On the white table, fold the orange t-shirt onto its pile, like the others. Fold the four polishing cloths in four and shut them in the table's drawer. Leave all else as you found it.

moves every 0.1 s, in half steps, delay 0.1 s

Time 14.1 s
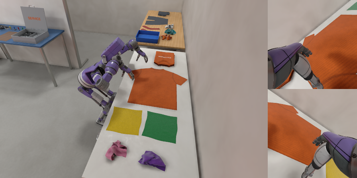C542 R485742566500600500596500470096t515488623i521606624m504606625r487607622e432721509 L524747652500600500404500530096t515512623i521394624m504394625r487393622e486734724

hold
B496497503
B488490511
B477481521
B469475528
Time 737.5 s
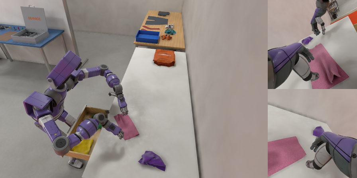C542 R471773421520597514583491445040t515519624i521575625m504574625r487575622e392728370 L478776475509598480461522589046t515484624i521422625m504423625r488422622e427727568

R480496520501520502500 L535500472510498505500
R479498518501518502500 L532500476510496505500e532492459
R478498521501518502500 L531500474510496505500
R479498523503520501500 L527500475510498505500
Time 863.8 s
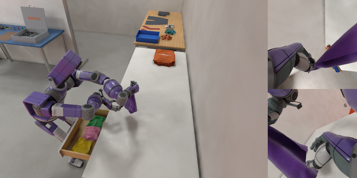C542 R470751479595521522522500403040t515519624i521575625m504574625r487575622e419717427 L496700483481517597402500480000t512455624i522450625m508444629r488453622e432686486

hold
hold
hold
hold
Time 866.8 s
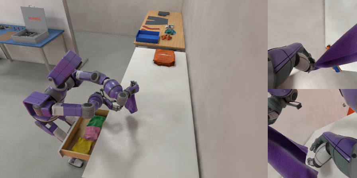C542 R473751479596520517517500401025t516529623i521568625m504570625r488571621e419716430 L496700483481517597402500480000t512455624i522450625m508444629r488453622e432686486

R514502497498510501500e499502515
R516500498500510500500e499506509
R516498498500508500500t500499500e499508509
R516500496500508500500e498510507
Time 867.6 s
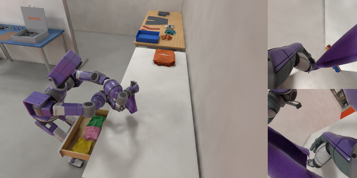C542 R480751477598521503504500400032t515524625i521570626m504570626r488571621e419720435 L496700483481517597402500481000t512455624i522450625m508444629r488453622e432686486

R523500494500508500500e496516508
R521502492500508500500e497514510
R519500493500508500500e497512510
R513500495e498516507
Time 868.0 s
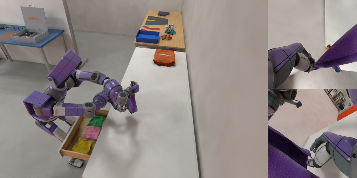C542 R485752475598521497497500400032t515524625i521570626m504570626r488571621e418723437 L496700483481517597402500481000t512455624i522450625m508444629r488453622e432686486

R509500497500502500500e498512501
R505500496500502500500e500506500
R502500499e500502500
hold
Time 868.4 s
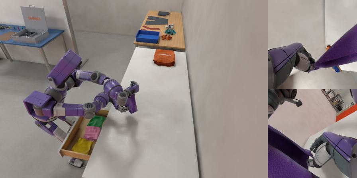C542 R487752474598521495495500400032t515524625i521570626m504570626r488571621e418725437 L496700483481517597402500481000t512455624i522450625m508444629r488453622e432686486

hold
hold
Rt500503500i500496500m500496500r500497500
Rt500506500i500494500m500494500r500495500
Ri500494500
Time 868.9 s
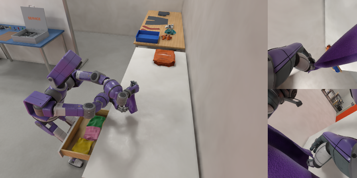C542 R487752475598521495495500400029t515525625i521568626m504569626r488569621e418725437 L496700483481517597402500480000t512455624i522450625m508444629r488453622e432686486

Rt500505500i500493500m500494500r500495500
Rt500504500i500494500m500494500r500495500
Rt500504500i500493500m500494500r500495500
Rt500505500i500493500m500494500r500495500
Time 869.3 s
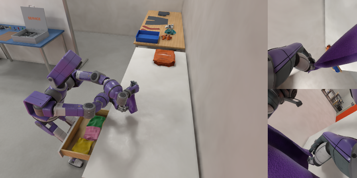C542 R487752475598521495495500400015t515531625i521560626m504561626r488563622e418725437 L496700483481517597402500480000t512455624i522450625m508444629r488453622e432686486

Rt500505500i500493500m500494500r500495500
Rt500505500i500493500m500494500r500495500
Rt500505500m500494499r500495500
Rt500505500i500495499m500494499r500495500
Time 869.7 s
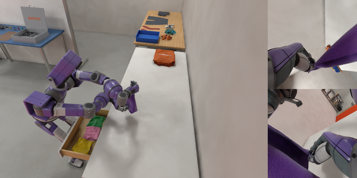C542 R487752475598521495495500400002t515537625i521553626m504554626r487557622e418725437 L496700483481517597402500480000t512455624i522450625m508444629r488453622e432686486

Rt500505499i500495498m500494499r500495500
Rt500507500m500495500r500495500
Rr500495500
Rt501516494i498490496m500497497r500495500
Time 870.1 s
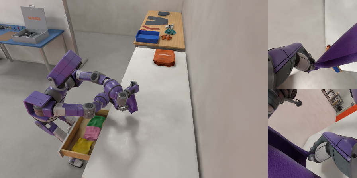C542 R487752475598521495495500400000t515538626i522551626m504549626r487551622e418725437 L496700483481517597402500480000t512455624i522450625m508444629r488453622e432686486

Rt503530486i497482492m501492495
Rt505540478i497475488m501488493
Rt506538479i497476488
hold
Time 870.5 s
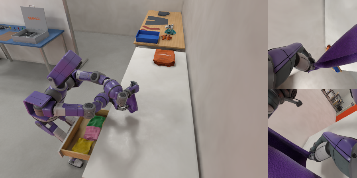C542 R487752475598521495495500400000t514541625i522549625m504549625r487547622e418725437 L496700483481517597402500480000t512455624i522450625m508444629r488453622e432686486

hold
Rm501489494
hold
hold
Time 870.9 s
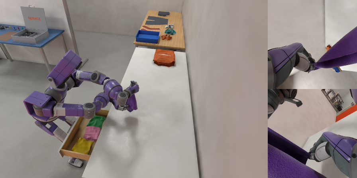C542 R487752475598521495495500400000t514542624i521549625m506549626r487547622e418725437 L496700483481517597402500480000t512455624i522450625m508444629r488453622e432686486

hold
hold
hold
hold
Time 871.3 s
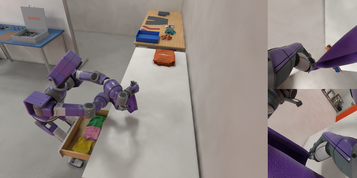C542 R487752475598521495495500400000t515542624i522549625m507549626r487547622e418725437 L496700483481517597402500480000t512455624i522450625m508444629r488453622e432686486

hold
hold
hold
hold
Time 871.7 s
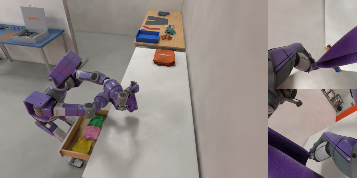C542 R487752475598521495495500400000t515542624i522549625m507549626r487547622e418725437 L496700483481517597402500480000t512455624i522450625m508444629r488453622e432686486

hold
hold
hold
hold
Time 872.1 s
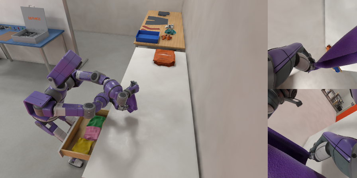C542 R487752475598521495495500400000t515542624i522549625m507549626r487547622e418725437 L496700483481517597402500480000t512455624i522450625m508444629r488453622e432686486

hold
hold
hold
hold
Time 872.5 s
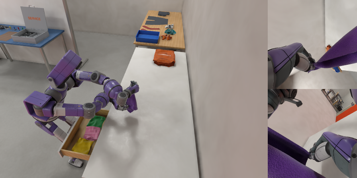C542 R487752475598521495495500400000t515542624i522549625m507549626r487547622e418725437 L496700483481517597402500480000t512455624i522450625m508444629r488453622e432686486

hold
hold
hold
hold
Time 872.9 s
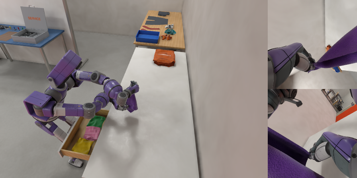C542 R487752475598521495495500400000t515542624i522549625m507549626r487547622e418725437 L496700483481517597402500480000t512455624i522450625m508444629r488453622e432686486

hold
hold
hold
hold
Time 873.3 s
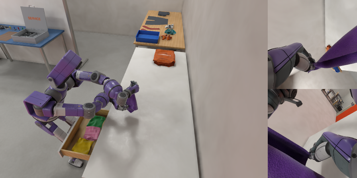C542 R487752475598521495495500400000t515542624i522549625m507549626r487547622e418725437 L496700483481517597402500480000t512455624i522450625m508444629r488453622e432686486

hold
R497500499500496500500
R496498495500494500500e499508481 L498500501500504500500
R492496490500490500500e500512470 L496500500498506501500
R490496489500486500500e500506460 L496500500497508499500
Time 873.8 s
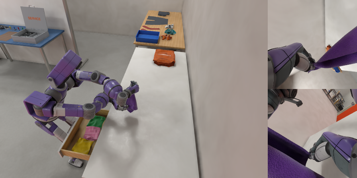C542 R486751474598521498498500400000t515542624i522549625m507549626r487547622e418726433 L496700483483517597402500482000t512455624i522450625m508444629r488453622e432684488

R489496487500484500500e499504451 L496502500497510499500
R488494485498482501500e498500448 L494500500496510501500
R486494486499480503500 L492500501496510501500
R486494486501480502500 L492500501496512500500
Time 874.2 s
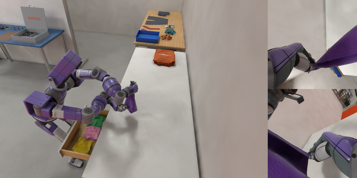C542 R483750472597522511511500401000t515542624i522549625m507549626r487547622e417726422 L495700483489519598401499489000t512455624i522450625m508444629r488453622e433679493

R488496485500480500500e498474449 L494502500496512500500
R489496483500480500500e500458453 L494500500496510500500
R489494483500480500500e499452456 L491500499498510501500
R489494483499480503500e496452461 L491500499498512501500
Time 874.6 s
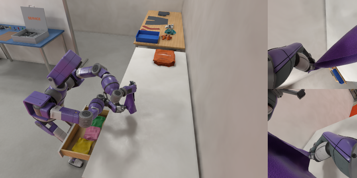C542 R481749469594522525526500403000t515543624i522549625m507549626r487547622e417718413 L494700483498522598400499498000t512455624i522451625m508444629r488453622e433676499

R492494484499480503500e494454466 L491502499497512499500
R494494483501480502500e490462461 L492502501496512500500
R494494483501480502500 L492500501496512500500
R493496481498480501500 L489500500496510500500
